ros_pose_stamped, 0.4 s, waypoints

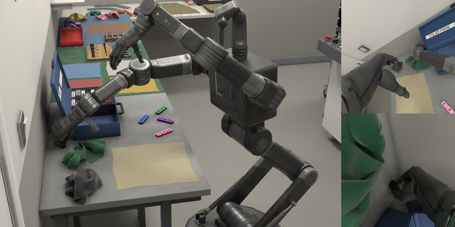R 757 -230 865, 9 -49 -87, 98 19 0, 7, tips 15 31 124, 15 62 125, 6 44 65, -10 41 57, -21 41 52. L 499 -74 1227, 0 0 -100, -100 0 0, 96, tips 15 12 123, 21 -106 124, 4 -106 125, -13 -107 122, -28 -104 102. Base. Camera 1084 1467 1808, -40 -80 -44, -89 45 -1
right_pose: {position: {x: 0.7566, y: -0.2301, z: 0.8646}, orientation: {x: 0.615, y: 0.745, z: -0.166, w: 0.197}}
right_gripper: {position: 0.0069}
right_thumb: {thumb_x: 0.0149, thumb_y: 0.0313, thumb_z: 0.1238}
right_index: {index_x: 0.0153, index_y: 0.0622, index_z: 0.1251}
right_middle: {middle_x: 0.0063, middle_y: 0.0441, middle_z: 0.0654}
right_ring: {ring_x: -0.0097, ring_y: 0.0409, ring_z: 0.0574}
right_little: {little_x: -0.0214, little_y: 0.0408, little_z: 0.0524}
left_pose: {position: {x: 0.4993, y: -0.0740, z: 1.2267}, orientation: {x: 0.707, y: -0.707, z: -0.001, w: 0.001}}
left_gripper: {position: 0.0960}
left_thumb: {thumb_x: 0.0151, thumb_y: 0.0120, thumb_z: 0.1231}
left_index: {index_x: 0.0211, index_y: -0.1057, index_z: 0.1242}
left_middle: {middle_x: 0.0040, middle_y: -0.1062, middle_z: 0.1253}
left_ring: {ring_x: -0.0125, ring_y: -0.1069, ring_z: 0.1215}
left_little: {little_x: -0.0281, little_y: -0.1044, little_z: 0.1022}
base: {forward: 0.0000, left: 0.0000, turn_left: 0.000}

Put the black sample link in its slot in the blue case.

right_pose: {position: {x: 0.7528, y: -0.2092, z: 0.8902}, orientation: {x: 0.616, y: 0.744, z: -0.166, w: 0.198}}
right_gripper: {position: 0.0000}
right_thumb: {thumb_x: 0.0159, thumb_y: 0.0402, thumb_z: 0.1218}
right_index: {index_x: 0.0173, index_y: 0.0523, index_z: 0.1221}
right_middle: {middle_x: 0.0064, middle_y: 0.0451, middle_z: 0.0627}
right_ring: {ring_x: -0.0106, ring_y: 0.0422, ring_z: 0.0558}
right_little: {little_x: -0.0214, little_y: 0.0418, little_z: 0.0504}
left_pose: {position: {x: 0.4991, y: -0.0740, z: 1.2268}, orientation: {x: 0.707, y: -0.707, z: -0.002, w: 0.001}}
